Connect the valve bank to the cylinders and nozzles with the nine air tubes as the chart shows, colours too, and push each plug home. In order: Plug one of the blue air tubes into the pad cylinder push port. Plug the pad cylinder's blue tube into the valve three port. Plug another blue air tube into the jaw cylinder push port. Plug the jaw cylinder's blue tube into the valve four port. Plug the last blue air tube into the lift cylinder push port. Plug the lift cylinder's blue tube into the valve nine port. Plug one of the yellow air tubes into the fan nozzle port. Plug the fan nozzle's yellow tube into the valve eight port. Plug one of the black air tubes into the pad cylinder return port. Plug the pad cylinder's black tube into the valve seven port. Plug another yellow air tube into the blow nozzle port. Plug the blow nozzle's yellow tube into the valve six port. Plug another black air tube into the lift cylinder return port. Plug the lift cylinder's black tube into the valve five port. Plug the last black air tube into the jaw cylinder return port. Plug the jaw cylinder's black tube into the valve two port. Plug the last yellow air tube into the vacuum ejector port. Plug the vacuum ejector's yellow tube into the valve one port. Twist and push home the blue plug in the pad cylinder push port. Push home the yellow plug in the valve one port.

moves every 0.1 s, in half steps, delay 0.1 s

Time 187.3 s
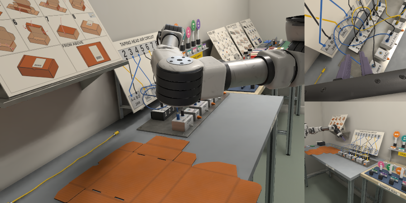C517 R504563517490575565599500515022e511535389

R458510397513532502500
R460530408514534501500
R468558429513536499500
R475582450515534498500
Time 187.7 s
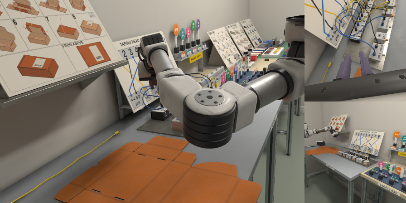C517 R495570497508567573599500489022e522552372

R483606466514534496500
R485618474512534497500
R479614484512532497500
R470600492511528498500
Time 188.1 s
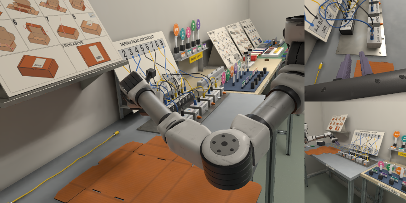C517 R491593492527559576594500466022e528572374

R453574502508520498500
R433550512504514500500
R416526523
R404510530500502500500
